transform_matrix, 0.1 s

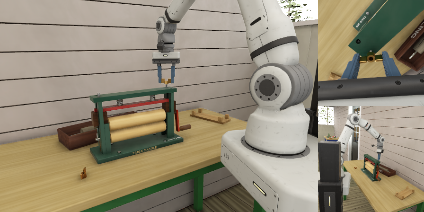R 265 -442 267, 1 -1 -100, 94 -35 1, 44. Base. Camera 449 494 390, -15 -96 -24, -99 16 -2
matrix: 0.349 0.937 0.005 0.265 0.937 -0.349 -0.009 -0.442 -0.006 0.008 -1.000 0.267; gripper: 0.044
base: 0.000 0.000 0.000

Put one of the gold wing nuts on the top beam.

matrix: 0.349 0.937 0.006 0.265 0.937 -0.349 -0.010 -0.442 -0.007 0.009 -1.000 0.260; gripper: 0.034
